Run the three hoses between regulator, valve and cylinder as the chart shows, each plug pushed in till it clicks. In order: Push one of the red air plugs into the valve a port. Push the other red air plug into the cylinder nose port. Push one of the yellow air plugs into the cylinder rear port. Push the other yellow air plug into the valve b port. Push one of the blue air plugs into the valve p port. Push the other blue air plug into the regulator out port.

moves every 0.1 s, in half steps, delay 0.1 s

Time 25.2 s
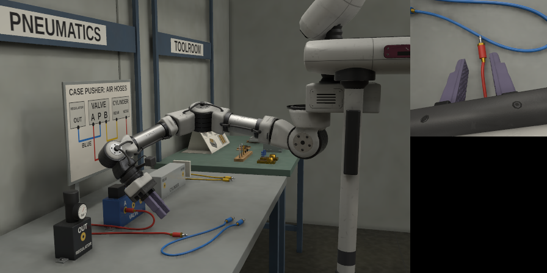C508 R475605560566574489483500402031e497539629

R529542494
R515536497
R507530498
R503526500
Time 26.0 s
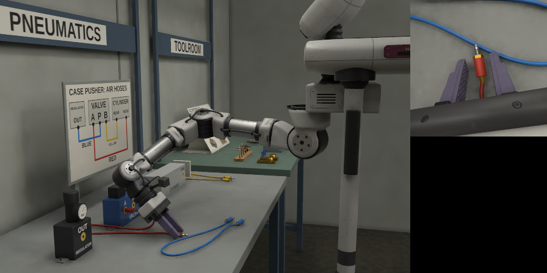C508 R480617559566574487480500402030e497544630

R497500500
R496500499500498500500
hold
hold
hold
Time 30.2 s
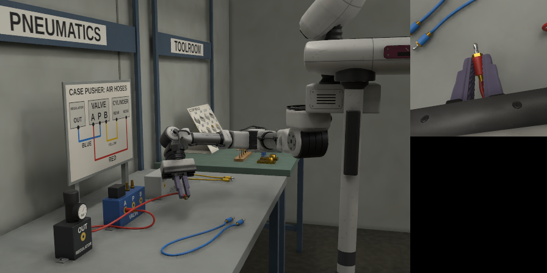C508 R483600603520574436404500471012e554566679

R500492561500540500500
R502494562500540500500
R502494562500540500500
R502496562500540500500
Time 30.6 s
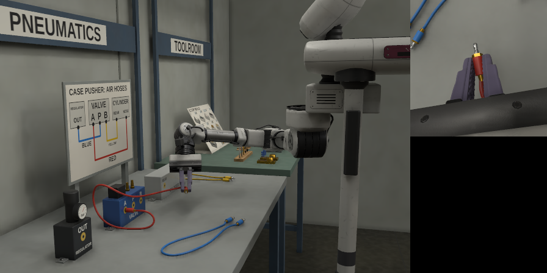C508 R483599616501574433400500499012e570566682

R501496564500540500500
R501496564500540500500
R501496564500540500500
R501498564500540500500
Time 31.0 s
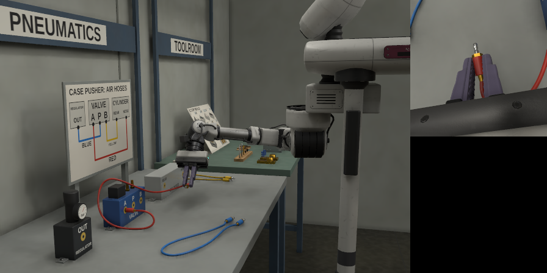C508 R483598629481574435404500528012e584566683

R502500565500540500500
R501500567500540500500
R501498567500542500500
R502500568500542500500e552482492
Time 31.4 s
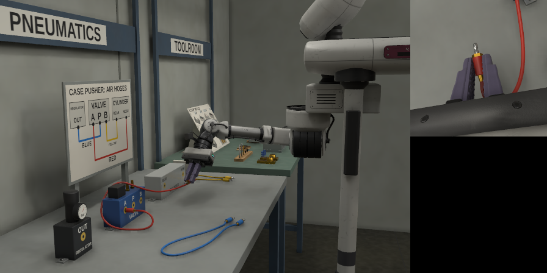C508 R484598642464574443416500554012e595565682

R504500566500540500500e548484491
R504500566500540500500e543488490
R504500566500540500500e540486490
R504500569501540498500
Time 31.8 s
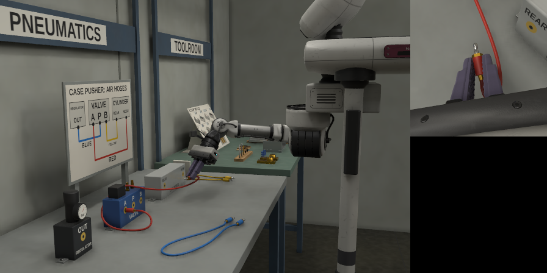C508 R484598656449574456435501576012e605562680

R505500571501540498500
R505500571500540500500
R505500568500540500500
R505500568500540500500
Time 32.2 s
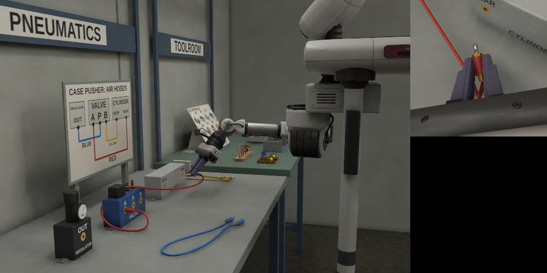C508 R486598671439574472459501591012e611559678

R507500569500540500500
R507500569500540500500
R507500569501540498500
R508500570501540498500e510452495
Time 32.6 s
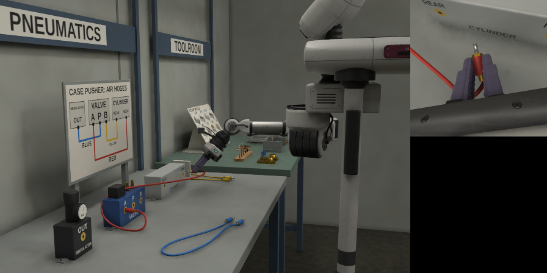C508 R487598684434574490487501599012e615553676

R508500570500540500500e505466497
R505500568502538501500e501482498
R500504561502536501500e496490502
R488514551500528500500
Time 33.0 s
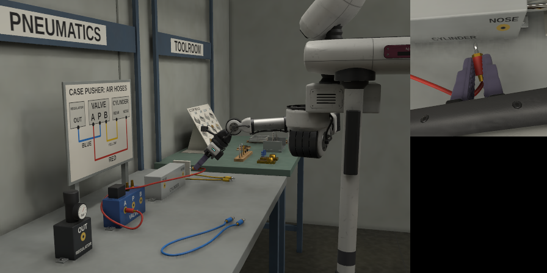C508 R488598699434574510515500599012e615548676

R476522540500518500500
R469526526501510498500
R470524516
R481514507
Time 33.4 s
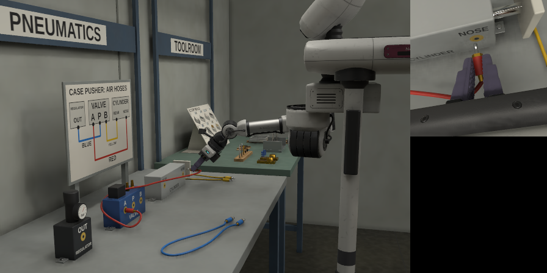C508 R484603706436575518527500596012e608549679

R493508502
hold
hold
R499490502
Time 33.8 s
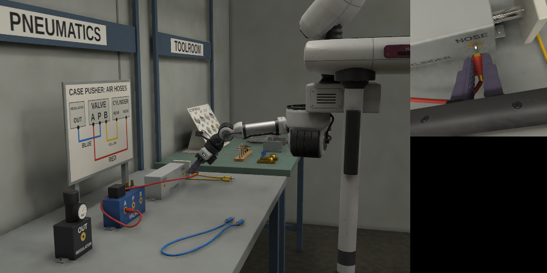C508 R482604707436575518527500596012e607550679

R500480500
R500474500
R500478500
R499486502
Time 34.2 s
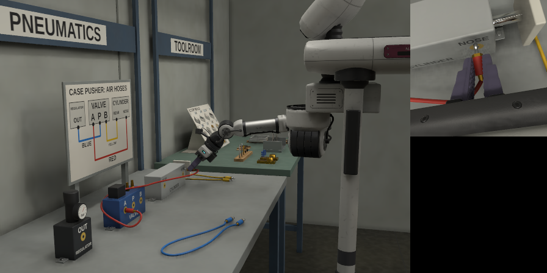C508 R482600707436574518527500596012e607548679

R500494500
hold
hold
hold
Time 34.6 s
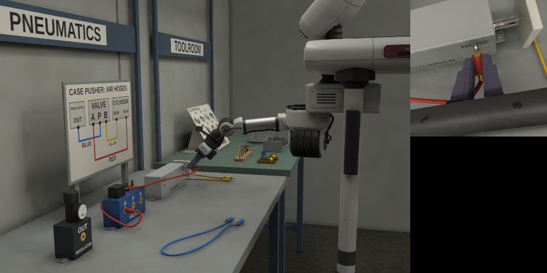C508 R482599707436575518527500596012e607547679

hold
R499502502
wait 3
R508510497498500499500
R516522493498502496500
R518532492
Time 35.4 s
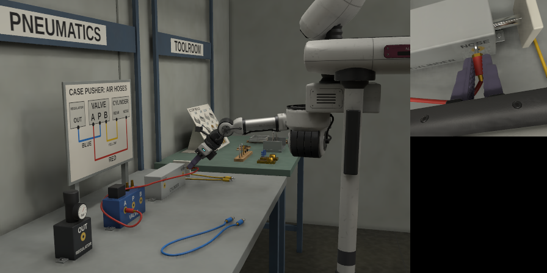C508 R483601706436575518528501596012e608548679

R512530495
R507520498
hold
hold
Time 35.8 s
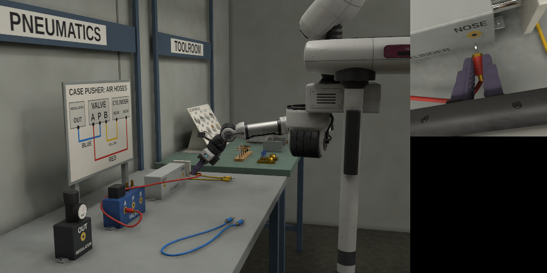C508 R485606705437576518528500596012e609550678

hold
R499500502
hold
hold
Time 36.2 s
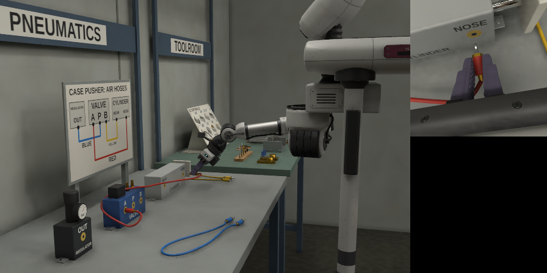C508 R485606705437576518528500596012e609550679

R496502502500500497500
R489504504
R486504504
R486502504
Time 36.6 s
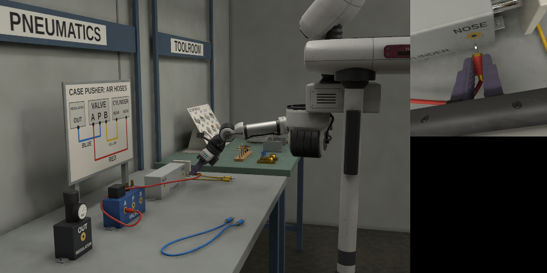C508 R484606706438577518529500596012e607549679

R486500504
R486500504
R488500505
R489500504
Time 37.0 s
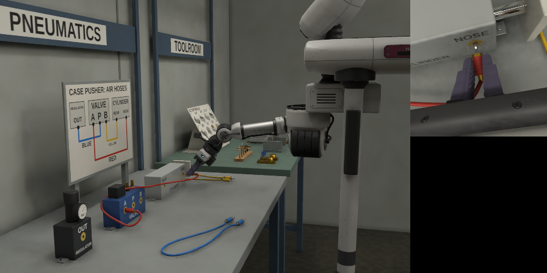C508 R481606707439577518529500596012e604550680

hold
hold
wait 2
R496500502
R503500500
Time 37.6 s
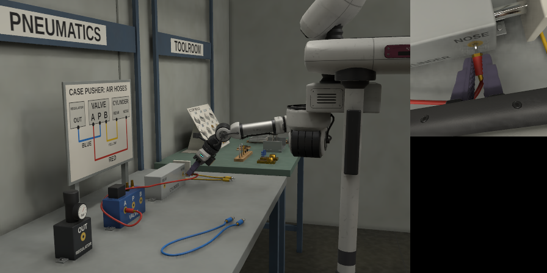C508 R481606707439578518529500596012e604549680

R511500496
R518500494
R515500497
R508502499
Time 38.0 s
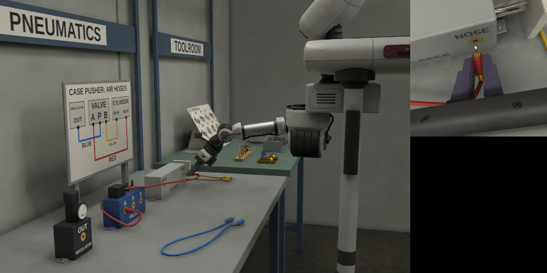C508 R483606706438577518529500596012e607550679

hold
hold
hold
R494500500500500497500
R489500504
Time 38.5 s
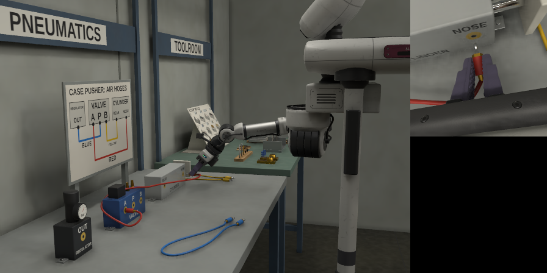C508 R484607706438577518529500596012e607550679

R486500504
R485500505
R486500504
R487500502
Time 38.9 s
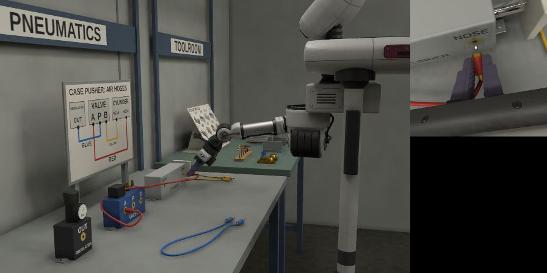C508 R481607707439577518529500596012e604549680

R492500503
hold
hold
hold
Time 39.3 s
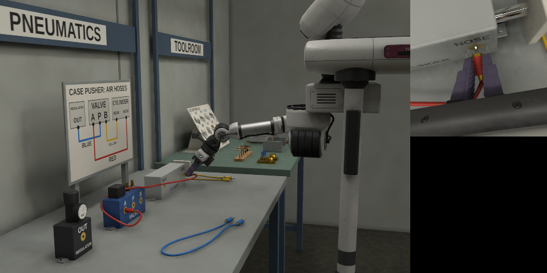C508 R480607707440578518529500596012e603549680

hold
R493500502
R488500505
R482500506
R479500506
R479500506
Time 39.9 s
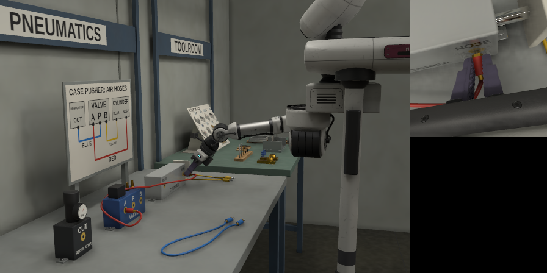C508 R478607707440578518529500596012e601549681

R478500507
R482500506
R485500505
R492500503
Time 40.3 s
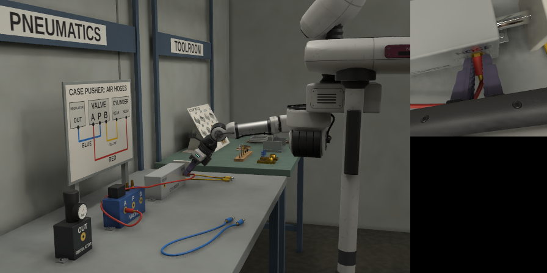C508 R477607708441579517529500596012e599549681

R499500502
R502500501
R503500500
R504500498
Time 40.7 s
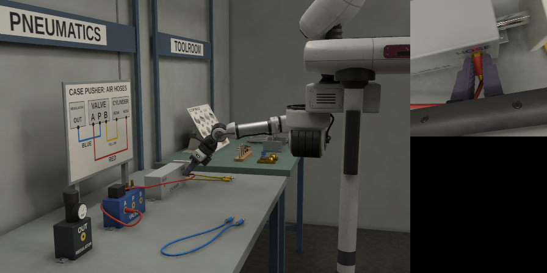C508 R477607708440578518529500596012e600550681

hold
hold
R503500500498498499528
hold
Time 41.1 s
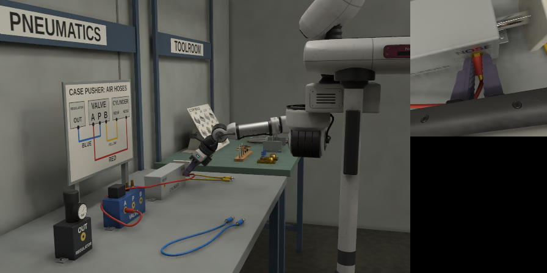C508 R477607708439577518529500596012e601550681

hold
hold
hold
hold
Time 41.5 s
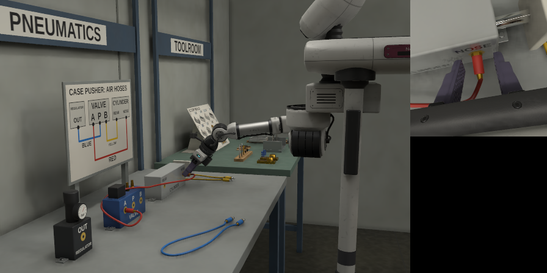C508 R478607708439578517528500596040e601550681

R504492498
R512478495
R521464497502506501500
R525456498502514501500
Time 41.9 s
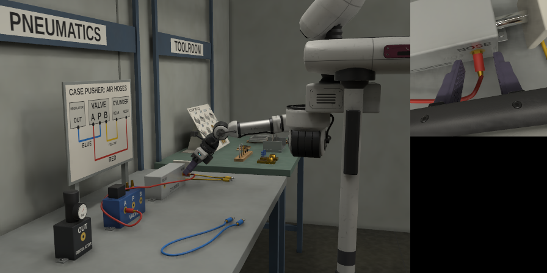C508 R480603707439577518529500596040e603548680

R523460504502524504500
R516474509502532507500
R512490513502538507500
R508496515503540505500
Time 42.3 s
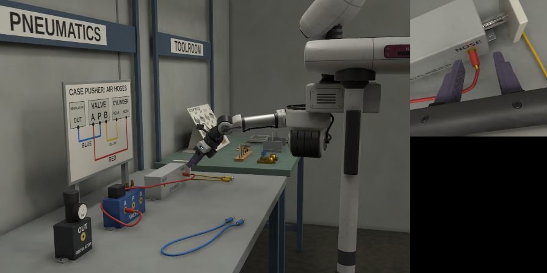C508 R484597709442575533549500587040e607543679

R507496514503538505500
R508494515505538507500e486500504
R510494516505540507500
R508496515506540505500
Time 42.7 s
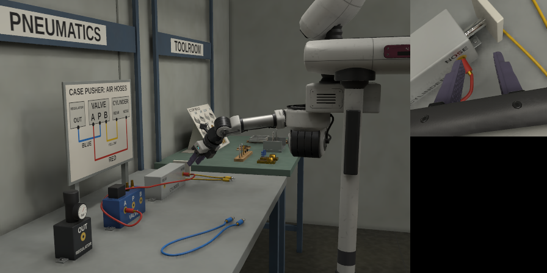C508 R486596712450571550571500570040e604544680

R510496513505540504500
R511496515505540504500
R511494515507538504500
R512496513507538504500
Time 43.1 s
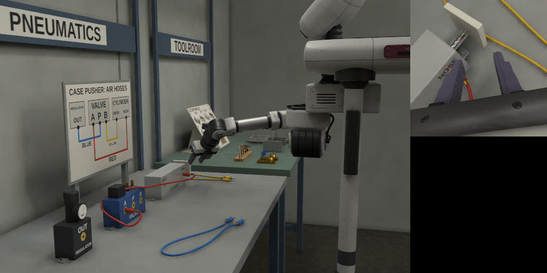C508 R488595715465567565588500548040e598545681

R512496513507540504500
R512496513507540501500e449494507
R512496513507540501500
R514494512507540501500
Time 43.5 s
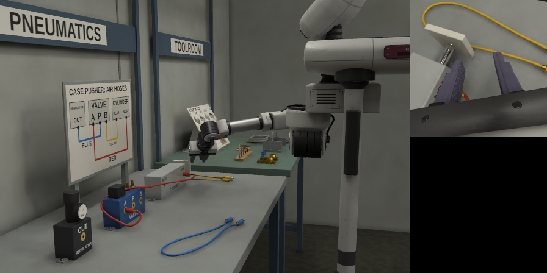C508 R491594717483563576598500521040e589545683

R514496512506540500500
R515498510503540500500
R513502509503540500500e445492500
R513502509503540500500e443468496
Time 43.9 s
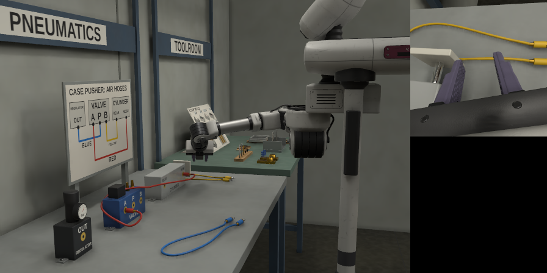C508 R494593719506560580600500493040e578545683

R512500508501540498500e444452491
R515502507498540499500e442452487
R513502506498540499500e445464487
R513504506497540500500e448474487
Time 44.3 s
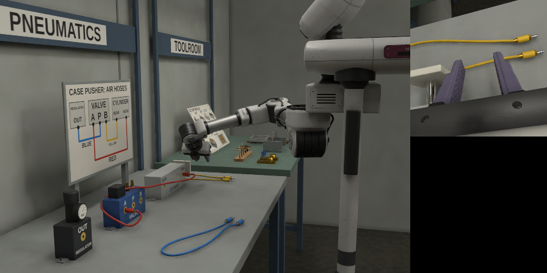C508 R496593721528559575594500465040e567536681

R513504503497540500500e452474485
R513504503496538502500e452478485
R513504503496540502500e455482485
R512506505496540502500e456492486
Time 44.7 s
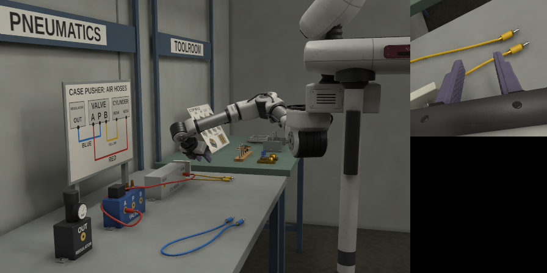C508 R499594722548561563580500440040e557532678

R510506503497540503500e456496486
R511506502497538503500e461498487
R511504502499538502500e464508490
R511504502497540500500e464508487
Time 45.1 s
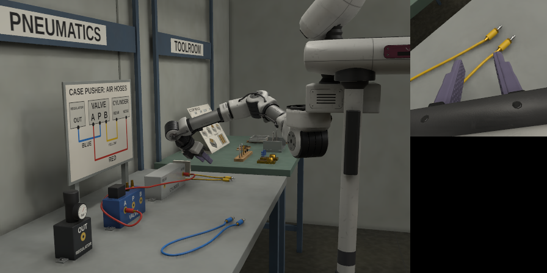C508 R501595722562563547560500420040e549532675

R510504503497540503500e462510489
R509504502497540503500e469516490
R509504502497540503500e469520490
R509506502500540503500e466518487
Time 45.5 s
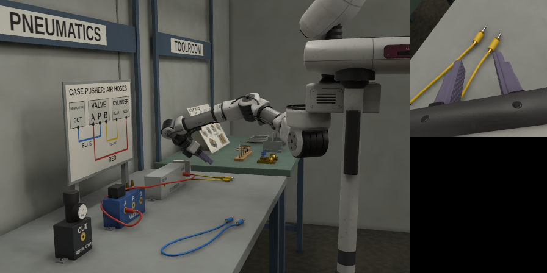C508 R503595723571565526534499406040e541535673

R509506502500538503500e469522490
R511510502499536502500e474522488
R517514502499530502500e487518494
R521520503502518501500e503508503
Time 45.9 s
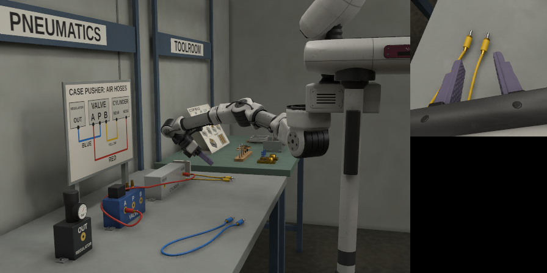C508 R506597723574567507510500400040e536539671

R520518501
R511510502
hold
hold
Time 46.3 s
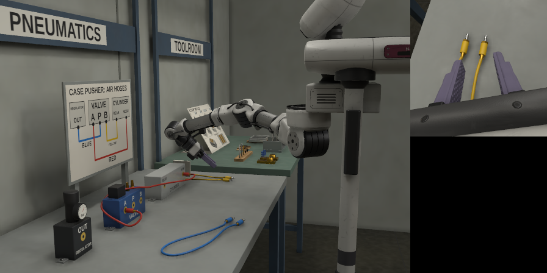C508 R508600723574567505507500400040e538539672

hold
R510508498499500502496
R523518498
R543532500500498500500
R555542500
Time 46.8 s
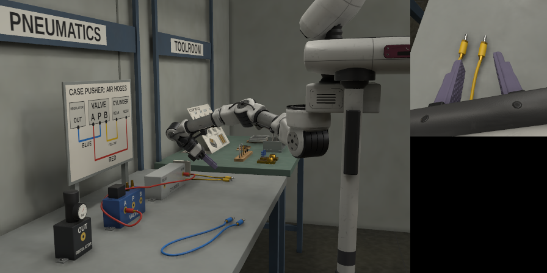C508 R511602723574567505507500400036e543539674

R551544499500498500500
R537536500499498502500
R521532500
R511530499
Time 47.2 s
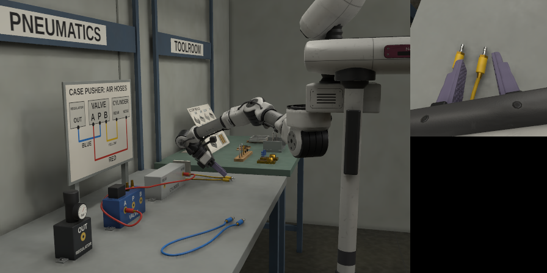C508 R521611723574567506509500400036e550539678

R504526498
R500522500
R499514502
hold
